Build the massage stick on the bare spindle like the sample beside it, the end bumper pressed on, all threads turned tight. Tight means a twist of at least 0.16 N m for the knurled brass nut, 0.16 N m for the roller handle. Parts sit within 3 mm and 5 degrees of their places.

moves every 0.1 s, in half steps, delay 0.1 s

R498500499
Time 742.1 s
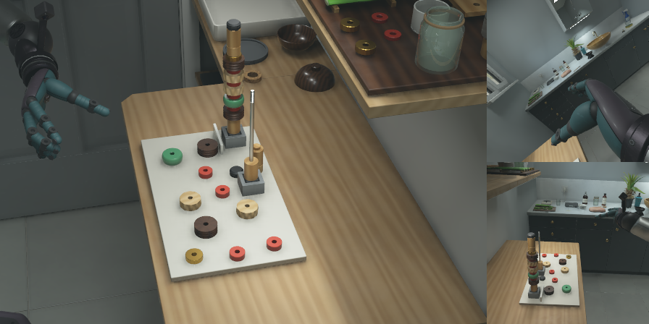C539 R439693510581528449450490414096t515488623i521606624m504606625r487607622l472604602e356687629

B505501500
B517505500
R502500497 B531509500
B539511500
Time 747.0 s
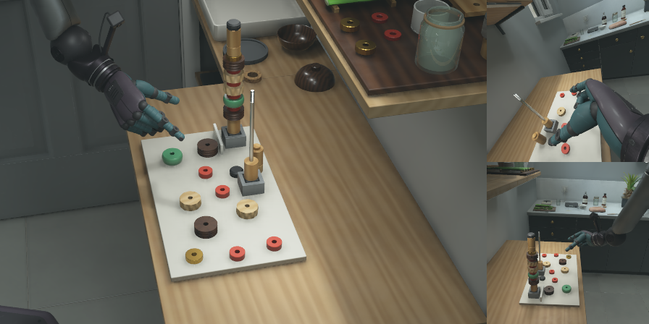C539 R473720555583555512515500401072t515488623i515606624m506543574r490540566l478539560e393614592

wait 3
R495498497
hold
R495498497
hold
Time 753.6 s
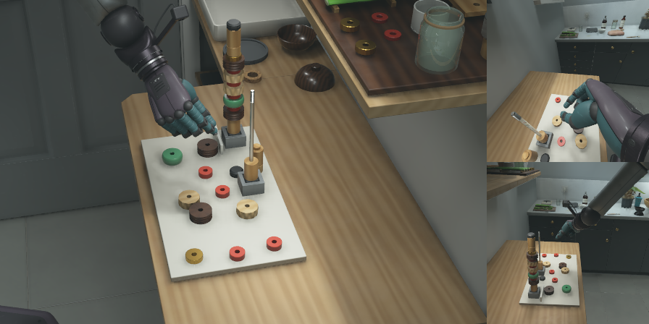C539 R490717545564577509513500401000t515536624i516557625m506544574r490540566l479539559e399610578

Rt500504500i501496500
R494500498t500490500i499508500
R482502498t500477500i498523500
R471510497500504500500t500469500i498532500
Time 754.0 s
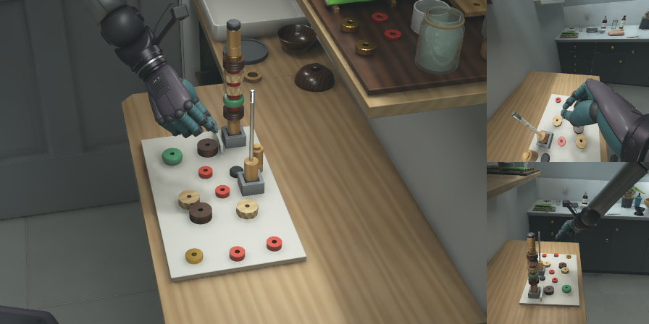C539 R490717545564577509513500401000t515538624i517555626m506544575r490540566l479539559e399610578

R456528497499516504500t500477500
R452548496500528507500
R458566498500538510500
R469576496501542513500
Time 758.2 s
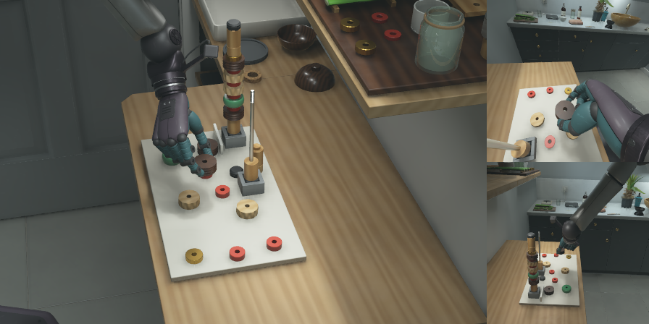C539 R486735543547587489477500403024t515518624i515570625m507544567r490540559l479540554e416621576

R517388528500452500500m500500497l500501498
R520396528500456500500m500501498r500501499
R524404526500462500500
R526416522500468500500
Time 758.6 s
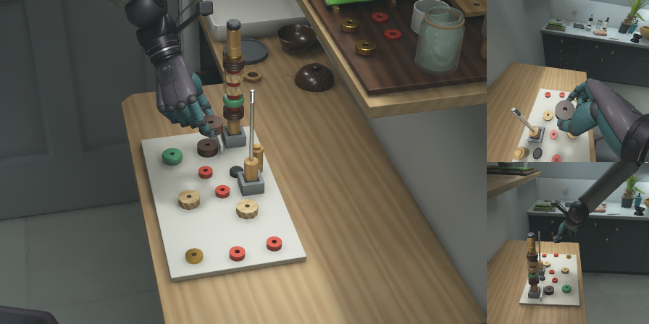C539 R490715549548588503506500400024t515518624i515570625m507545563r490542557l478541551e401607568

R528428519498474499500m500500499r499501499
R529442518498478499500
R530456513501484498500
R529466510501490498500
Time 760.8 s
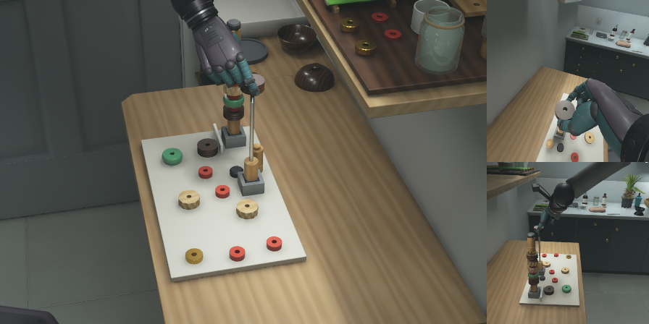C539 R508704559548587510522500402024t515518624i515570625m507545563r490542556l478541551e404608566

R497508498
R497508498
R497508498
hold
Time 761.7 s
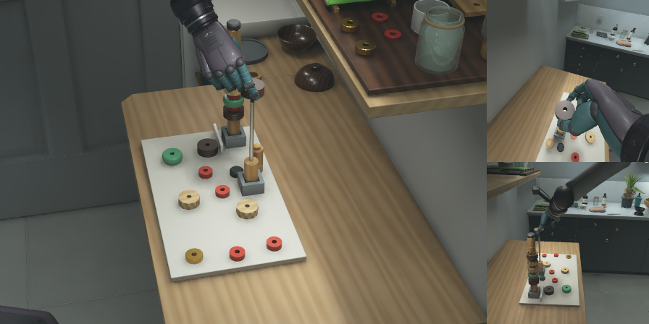C539 R508706559548587510522500402024t515518624i515570625m507545563r490542556l478541551e405609567

R498554499
R498576499
R497592498e540546534
R497602498e542554541
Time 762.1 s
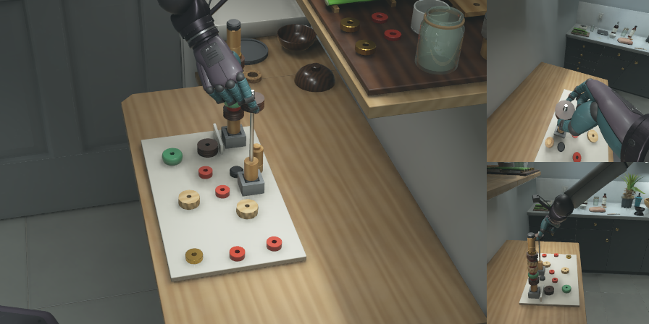C539 R508717559547587510522500402024t515518624i515570625m507545563r490542556l478541551e410614570

R497602498e543558544
R497596498e541558540
R497586498e536554536
R497574498e530550530
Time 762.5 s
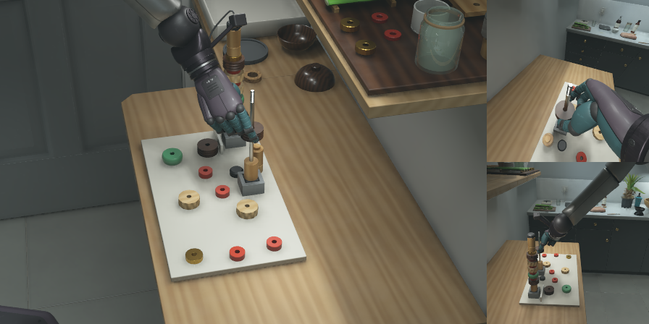C539 R508734559547587510522500402024t515518624i515570625m507545563r490542556l478541551e417623577

R497562498e526544525
R497550498e520538521
R498538499e516530516
R497526501e511522512
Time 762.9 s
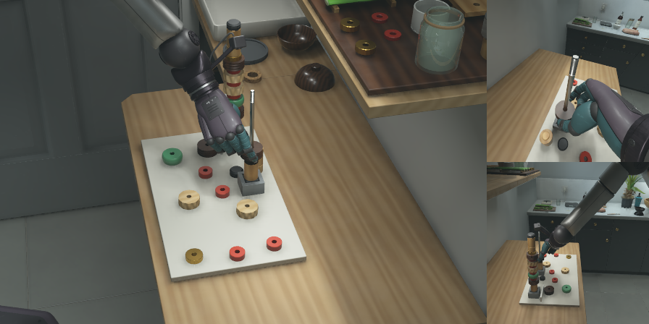C539 R508743559548587510522500402024t515518624i515570625m507545563r490542556l478541551e421630581

R498516499e507514507
hold
hold
R497498498
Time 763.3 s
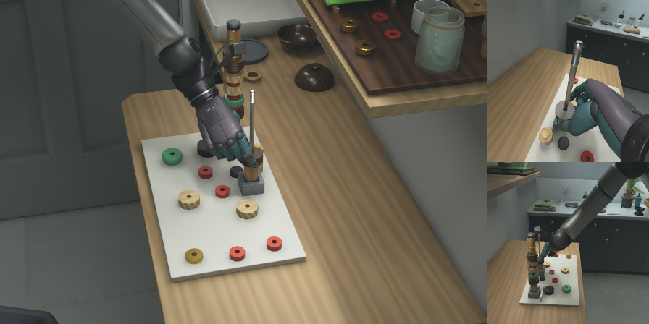C539 R508745559548587510522500402024t515518624i515570625m507545563r490542556l478541551e421631582

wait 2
Rt500509499i501492499
Rt501500500i500499500
Rt500498500i500502500
R498498499t500496500i500504500
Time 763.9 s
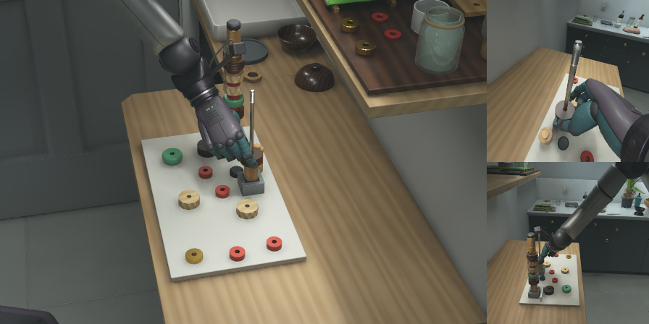C539 R508745559548587510522500402025t515518624i515571625m507545563r490542556l478541551e421631582

Rt500494500i500508500m500499503r500499502l500499502
Rt500496500i500508500m500499506r501497503l501497503
Rt500499500i500505500m500500507r500499506l501499505
Rt500501500m500500506r500500504l500500503
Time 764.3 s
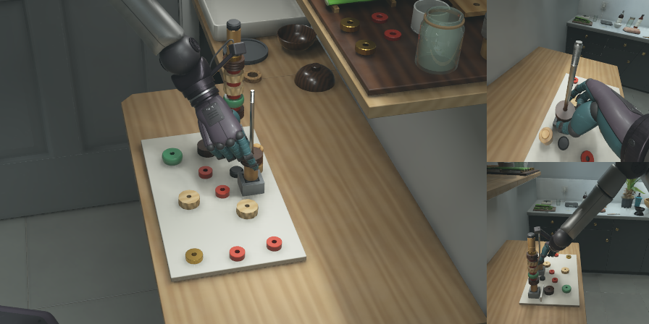C539 R508745559548587510522500402035t515512624i515580625m507543567r490540559l479539554e421631582

R492498497m500500505r500500503l500500502
R482498495m500500504r500500502l500500502
R463498494501502498500r500500502
R440498493502504494500r500500502l501500502
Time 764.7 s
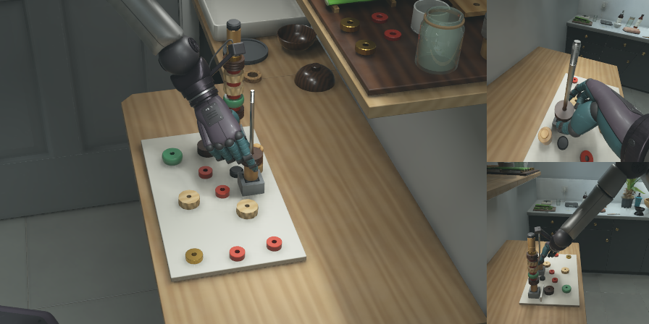C539 R507745559548587510522500402034t515513624i515580625m507544573r490540563l478539557e421631582

R418502500502508489500r500500502
R400508512503512485500r500500502l500500502e438504584
R395516526502514482500l500500501
R403522536504514481500
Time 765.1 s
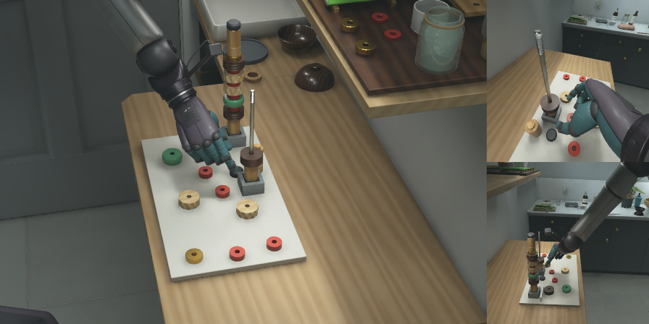C539 R496746559552585510518500402034t515513624i515580625m507544574r490540565l479539559e414629590

R421528541502514482500
R440534542501512484500
R460538538501510488500
R475540529501506491500
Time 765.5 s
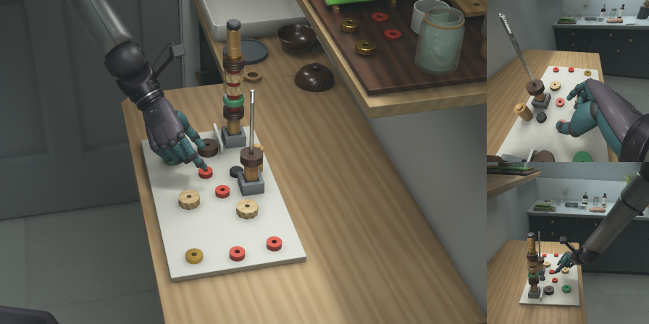C539 R482750566561579506510500401034t515513624i515580625m507544574r490540566l479539559e405634604

R492536519
R500528510
R503518502
hold
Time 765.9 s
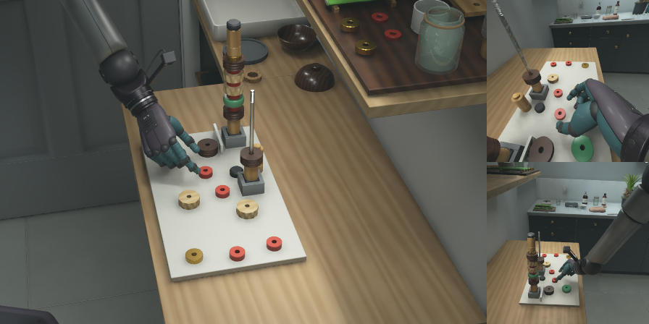C539 R480756570564577505508500400034t515513624i515580625m507544574r490540566l479539559e405641609

hold
hold
R498498499
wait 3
R507514500t500505500i500495500
R517530500e517534507
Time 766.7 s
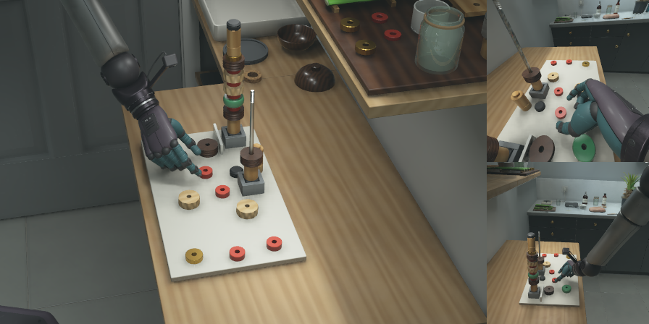C539 R480757570564577505508500400034t515513624i515580625m507544574r490540566l479539559e405642609

R522536500t500505500i500495500e520540506
R517530500t500504500i500495500e515534506
R509516501t500504500i500495500
Rt500504500i500495500
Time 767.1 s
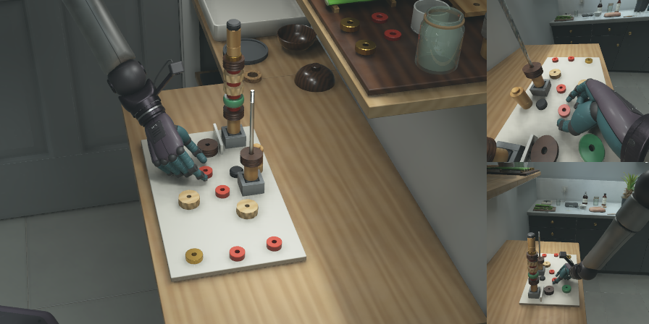C539 R484762570564577505508500400025t515519625i515574625m507544574r490540566l479539559e408647610

Rt500504500i500495500
Rt499505500i500495500
Rt499505500i500495500
Rt499505500i500494500
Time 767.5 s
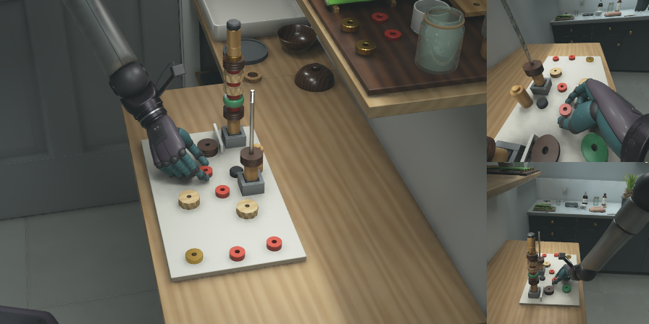C539 R484763571564577505508500400018t516523625i515568626m507544574r490540566l479539559e408648610

Rt499506500i500494500
Rt499505499i500496499
R499490497t500511497i501490497m500500498r500500498l500500498
R499476497t501516495i503485495m500500497r500500497l501500497
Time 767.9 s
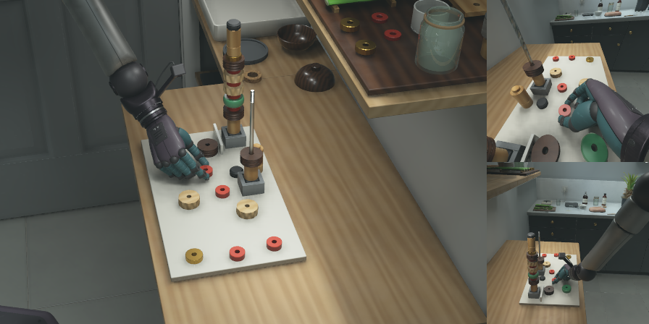C539 R484763571564577505508500400014t516525625i515565626m507544574r490540566l479539559e408648610

R500452493t501512497i502489497m500500497r500500497
R501430488500498500500t500507498i501493498m500500497r500500497l501501497
R504406481500496500500m500500497r500500497e475420469
R506386470500492500500m500500497r500500497l500500498
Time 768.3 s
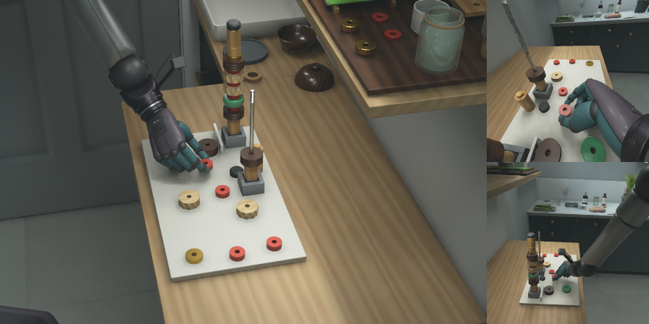C539 R485755570564577505508500400013t515526624i515565626m507544570r490540562l479540556e406639606

R509374462500490500500t501507499m500500497r500500497l500500498
R510370456500490500500
R513372453500490500500m500500497r500501498l500501498
R514378454500490500500e459412426
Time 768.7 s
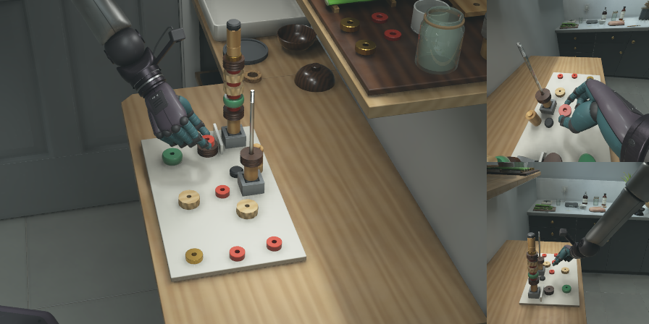C539 R486738565563577508513500401014t515526625i515564626m507544567r490540559l479540553e401626599

R518388456499492497500
R517398461499492497500t501508498r499502499
R521408466501494498500
R523418470500494500500
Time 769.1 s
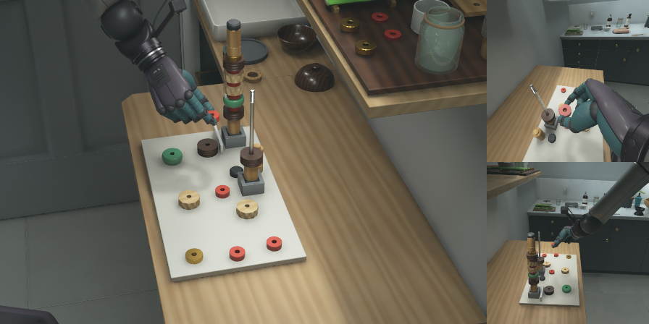C539 R489719558563577512518500402014t516526625i515564626m507544565r490542557l478541552e395612587

R526430476
R528442483500496500500
R528456490
R528466495
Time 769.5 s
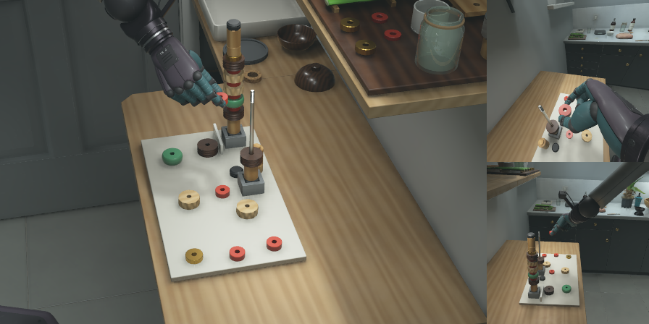C539 R493707554563577513521500402013t516526624i515565626m507544565r490543557l478541552e392606577

R523478499
R517486500
R510492500
hold
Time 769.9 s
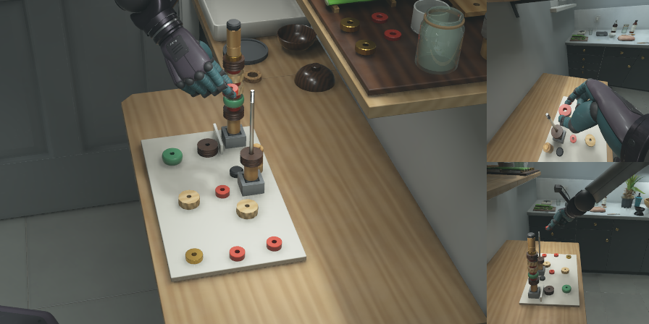C539 R498702554563577514522500402013t516526624i515565626m507544565r490543557l478541552e393605574

R501498498
hold
hold
hold
R512498508
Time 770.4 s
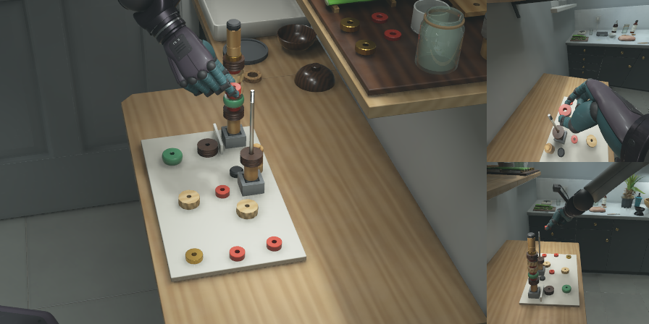C539 R499702554563577514522500402013t516526624i515565626m507544565r490543557l478541552e393605574

R526498518
R539500524
R539500524
R531502521
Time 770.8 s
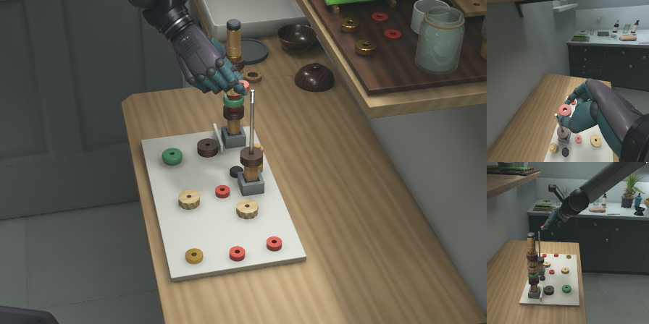C539 R504702557563577514521500402013t516526624i515565626m507544565r490543557l478541552e397607575

R521504515
R512506508
R505508503
R500510500
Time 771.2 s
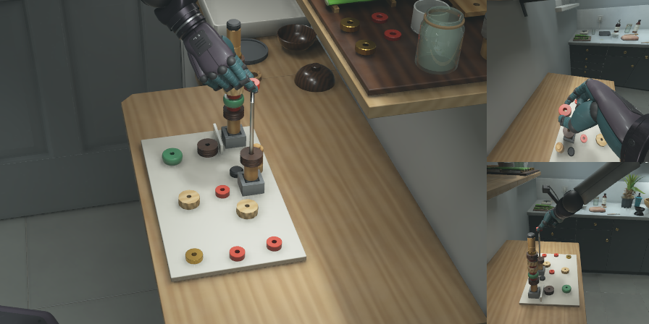C539 R507703559563577514521500402013t516526624i515565626m507544565r490543557l478541552e399609576

R498508499
R498508499
R497508498e503508514
R497510498
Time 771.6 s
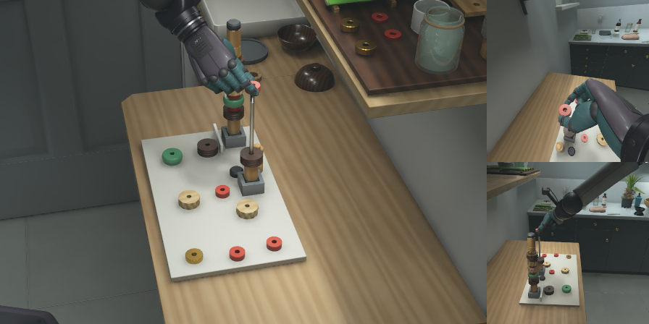C539 R508705560563577514522500402013t516526624i515565626m507544565r490543557l478541552e400610577

R497508498
hold
hold
R497500498
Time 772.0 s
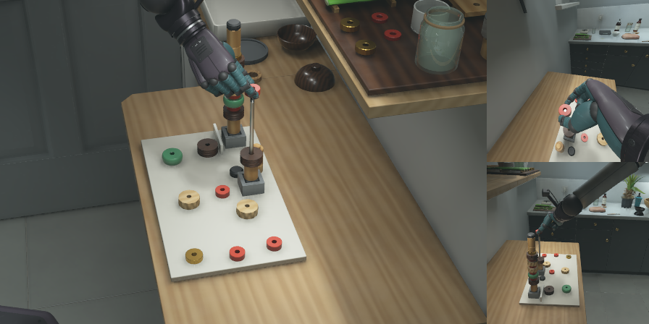C539 R507706560563577514521500402013t516526624i515565626m507544565r490543557l478541552e400611578

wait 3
R498514499
R498532499
R498560499
R498584499
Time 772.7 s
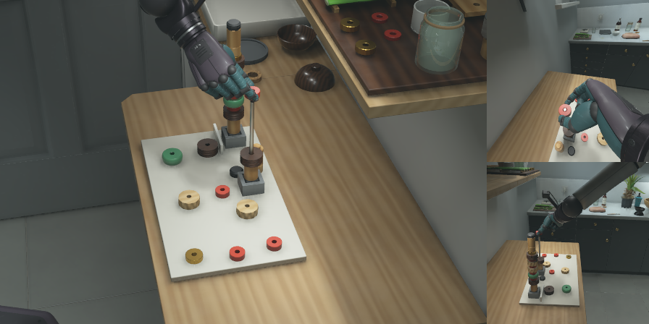C539 R507710560563577514521500402013t516526624i515565626m507544565r490543557l478541552e402613581

R497600498
R497606498e539580570
R497598498
R497588498
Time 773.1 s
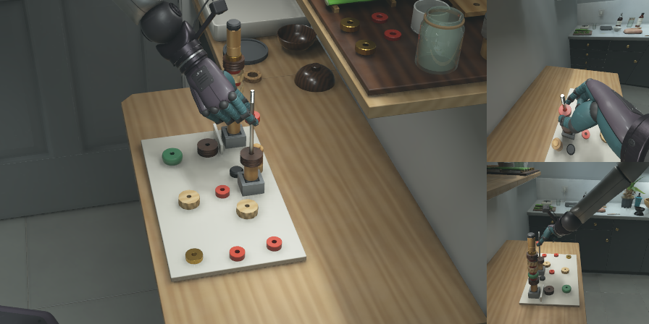C539 R508726560563577514522500402013t516526624i515565626m507544565r490543557l478541552e409625591

R497572498
R497560498
R497544498
R498532499
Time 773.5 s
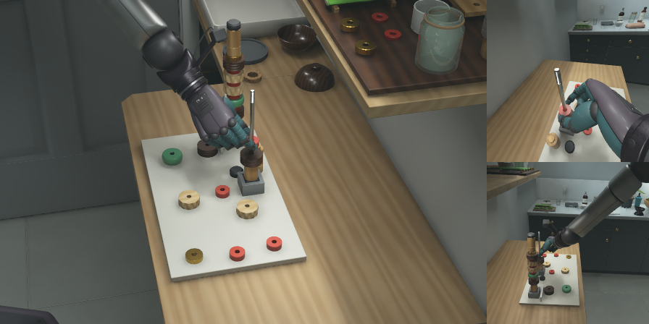C539 R508737559563577514521500402013t516526624i515565626m507544565r490543557l478541552e412633597

R497518498
hold
hold
Rt500509498i501491497m500501499
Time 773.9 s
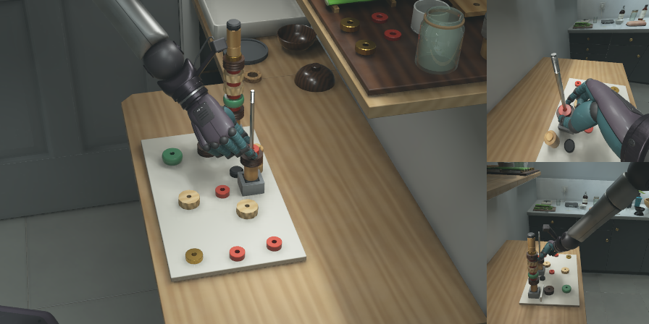C539 R508741560563577514521500402013t516526624i515565625m507544565r490543557l478541552e413637599

Rt500510498i501490497l500501499
Rt500512497i501488496r500500499
Rt500506499i501494499
R498500499t500501500i500501500m500499501r500500501l500499501
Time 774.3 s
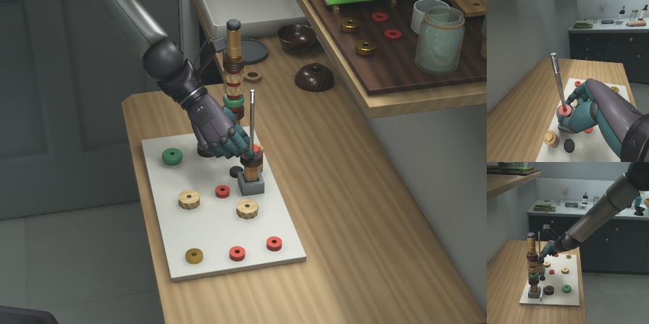C539 R507741560563577514521500402014t516526624i515564625m507545564r490543557l478542551e413637599

Rt500498500i500503500r500500501
Rt500496500i500504500
Rt500490499i500512500m500500502r500499502l501500502
R497498498t499481500i500525500m500499505l501499504
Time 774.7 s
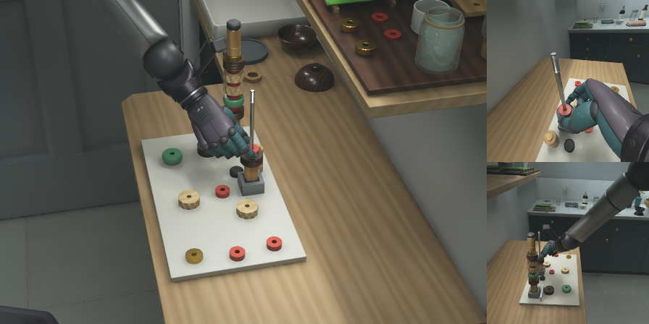C539 R508741560563577514521500402018t516523625i515568625m507544565r490542558l478541552e413637599

Rt499485500i500519500m499500506r500497504
Ri500509500m499500506r500497504l500500503
Rt500498500m500500504l500500503
Ri500499500m500500503r500500502l500500502
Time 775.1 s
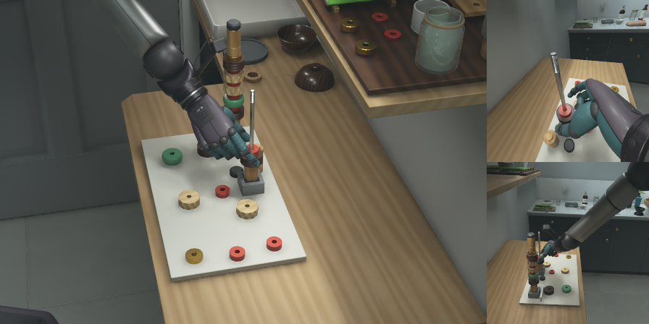C539 R507741560563577514521500402045t515507624i515589625m506544571r490539562l478540556e413637599

R492498497r500500502
R479498495l501500501
R456498497r500501501e466508535
R430500500500502500500r500501501
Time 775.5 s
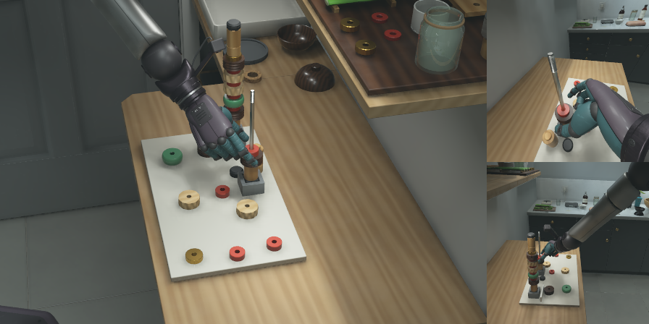C539 R506741559563577514521500402044t515506625i515588625m506544574r490539565l479540559e412637599

R403504511500506500500r500501501l500499501
R385510526500508500500
R375518541500510500500
R375526555500512500500e429486536
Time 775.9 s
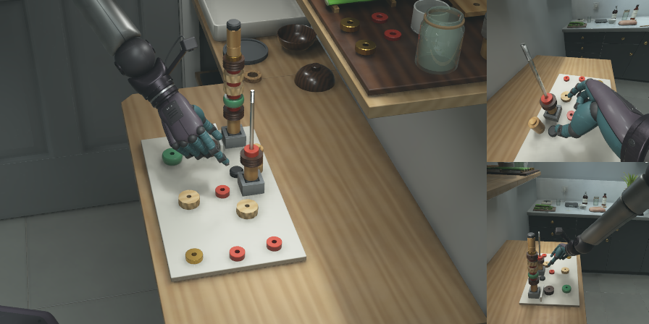C539 R491742562563577512519500402044t515506625i515588625m506544574r490540566l478539560e402637607

R382530563500512500500e438490530
R393532565500512500500e447494524
R407534562500510500500e458498520
R423536556500508500500e472506517
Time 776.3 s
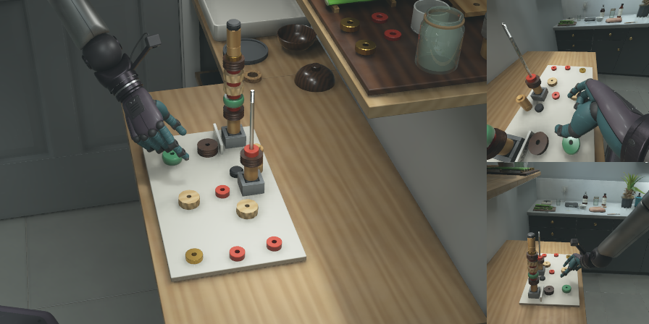C539 R472747572564577508512500401044t515506625i515588625m506544574r490540566l478539560e391635613

R442538550500506500500e482514516
R460538538
R476536527
R490528515500502500500
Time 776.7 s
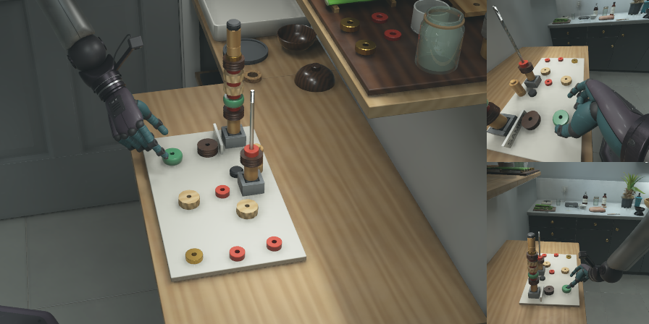C539 R463753580564576506509500400044t515506625i515588625m506544574r490540566l478539560e387637616

R499520509
hold
R501504498
hold
